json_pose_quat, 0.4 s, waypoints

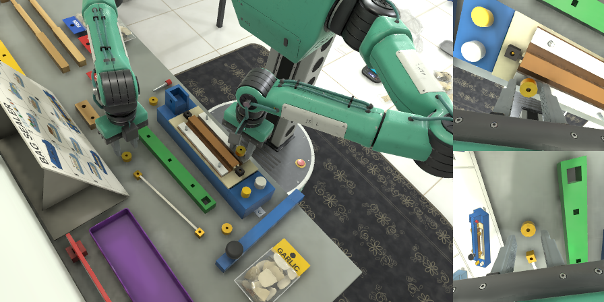R 652 -10 56, 0 -1 -100, -99 13 0, 36. L 456 205 93, -1 0 -100, 14 -99 0, 36. Base. Camera 966 497 854, -50 -33 -80, -68 72 13
{"right": {"position": [0.652, -0.010, 0.056], "rotation": [0.001, 0.660, -0.751, 0.002], "gripper": 0.036}, "left": {"position": [0.456, 0.205, 0.093], "rotation": [0.001, -0.997, -0.071, 0.004], "gripper": 0.036}, "base": [0.000, 0.000, 0.000]}

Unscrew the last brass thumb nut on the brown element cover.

{"left": {"position": [0.457, 0.204, 0.094], "rotation": [-0.001, -0.981, 0.194, 0.006], "gripper": 0.000}}
